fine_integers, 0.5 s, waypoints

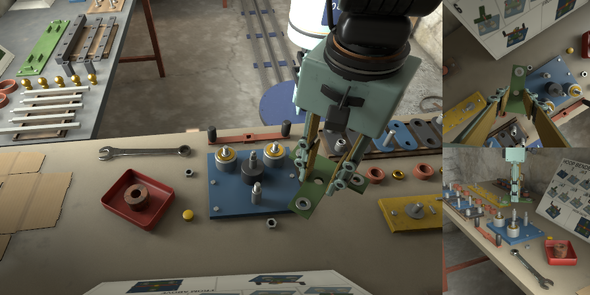R 878 -293 117, 1 0 -100, -66 -75 0, 39. Camera 1179 -469 562, -65 0 -76, 6 100 -5
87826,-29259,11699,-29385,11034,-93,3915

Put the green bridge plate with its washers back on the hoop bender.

81862,-37800,15946,-31357,2010,138,73
